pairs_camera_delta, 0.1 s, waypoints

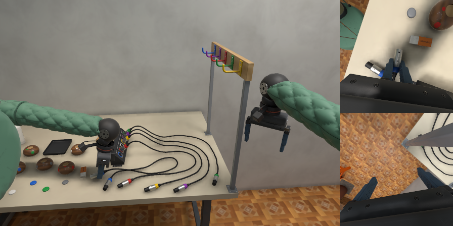R 336 106 802, 1 91 42, -82 -23 52, 110. L -288 250 925, -26 90 35, -23 -41 88, 17. Camera 644, -1 -90 -43

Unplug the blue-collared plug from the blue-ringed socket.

R: position x=+0 y=+0 z=+0 rotation rx=+0.1 ry=+0.0 rz=+0.0 | L: position x=-4 y=+6 z=+1 rotation rx=-0.1 ry=-0.1 rz=+0.2 grip=+8
